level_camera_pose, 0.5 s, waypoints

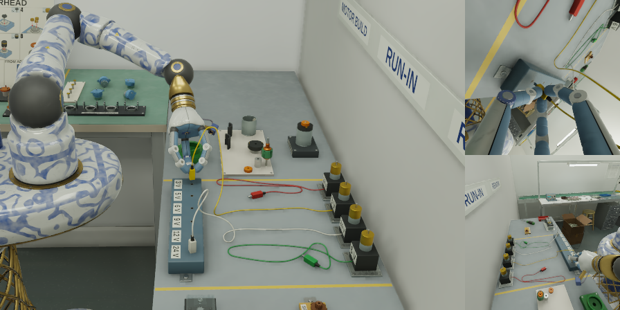R -71 664 1135, 18 64 -75, 17 -77 -62, 8, tips 0 -9 144, 11 6 145, -13 6 145. Base. Camera 734, 2 48 88, 100 -4 0
R482666534518564425517423438008t500500500i500500500m500500500 B500500500

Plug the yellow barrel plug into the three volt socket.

R482668534518564425517423438000t500501499i489498495m509498496
